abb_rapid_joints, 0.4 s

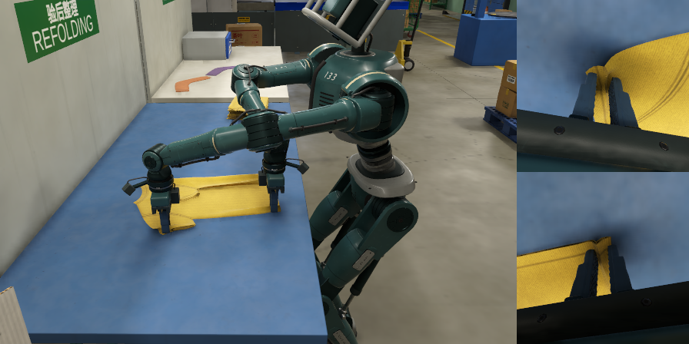R joints 90 -13 -111 93 -91 69 -72, 290 131 814, 1 -1 -100, 3 100 -1, 14. L joints 90 21 -116 53 -73 69 -152, 601 205 814, 0 0 -100, -1 -100 0, 17. Torso joints 360. Base. Camera 452 1260 1477, -9 -90 -43, -99 11 -1
T_ROB_R: MoveAbsJ [90.3,-12.8,-110.9,93.3,-91.2,69.5,-72.2], vmax, fine, tool0;
T_ROB_R: g_MoveTo 14.3;
T_ROB_L: MoveAbsJ [89.6,20.9,-116.5,52.6,-73.3,69.2,-151.9], vmax, fine, tool0;
T_ROB_L: g_MoveTo 16.7;
Set_torso [359.9];
Set_base [0.0,0.0,0.0];

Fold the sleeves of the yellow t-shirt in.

T_ROB_R: MoveAbsJ [90.1,-12.4,-111.3,93.7,-91.5,69.2,-72.0], vmax, fine, tool0;
T_ROB_R: g_MoveTo 7.3;
T_ROB_L: MoveAbsJ [89.3,21.0,-116.3,52.9,-73.3,68.6,-151.7], vmax, fine, tool0;
T_ROB_L: g_MoveTo 8.7;
Set_base [-0.2,0.1,0.0];
